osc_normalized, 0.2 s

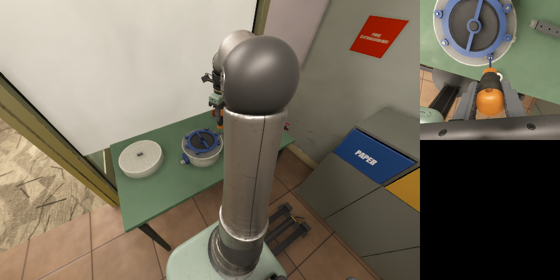R 448 -204 299, 0 0 -100, 39 -92 0, 31. Base. Camera 1 110 723, 59 -34 -73, -50 -86 0

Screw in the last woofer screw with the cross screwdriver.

[0.005, -0.002, 0.000, 0.000, -0.005, -0.723, 0.61, 0.000, 0.000, 0.000]
